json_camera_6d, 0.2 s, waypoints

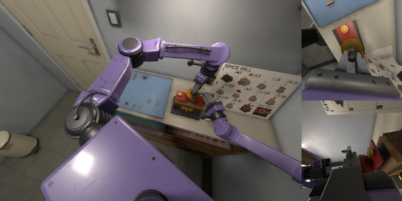R 325 -33 590, -14 -84 52, 0 53 85, 7. L 262 -68 571, 0 53 85, 75 -56 35, 25. Base. Head 40 58. Camera 661, 0 -53 -85
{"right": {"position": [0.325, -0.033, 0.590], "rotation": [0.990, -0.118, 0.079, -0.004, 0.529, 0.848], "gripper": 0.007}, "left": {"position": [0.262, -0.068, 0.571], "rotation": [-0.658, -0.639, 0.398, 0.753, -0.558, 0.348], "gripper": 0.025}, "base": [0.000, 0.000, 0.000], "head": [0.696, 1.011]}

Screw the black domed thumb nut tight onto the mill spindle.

{"right": {"position": [0.325, -0.033, 0.590], "rotation": [0.990, -0.118, 0.079, -0.004, 0.533, 0.846], "gripper": 0.000}, "left": {"position": [0.262, -0.066, 0.576], "rotation": [-0.055, -0.847, 0.529, 0.999, -0.047, 0.028], "gripper": 0.000}, "base": [0.000, 0.000, 0.001], "head": [0.696, 1.011]}
